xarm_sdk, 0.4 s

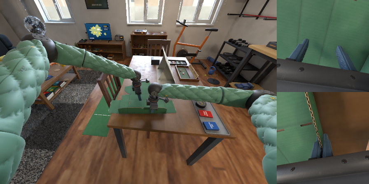R 632 -104 36, 2 0 -100, -100 0 -2, 3. L 786 -18 42, 0 -18 -98, -100 0 0, 68. Base. Head 0 40. Camera 149 -3 637, 76 0 -65, 0 -100 0
right.set_servo_cartesian([631.8, -104.3, 36.3, -179.0, 0.2, -89.9])
right.set_gripper_position(19)
left.set_servo_cartesian([786.2, -17.8, 41.6, 180.0, -10.3, -89.9])
left.set_gripper_position(525)
base.move(0.0, 0.0, 0.0)
head.move(-0.1, 40.1)

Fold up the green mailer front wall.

right.set_servo_cartesian([620.5, -99.2, 30.1, -179.9, -0.1, -89.8])
right.set_gripper_position(0)
left.set_servo_cartesian([729.6, 62.6, 53.1, 180.1, -12.0, -89.9])
left.set_gripper_position(0)
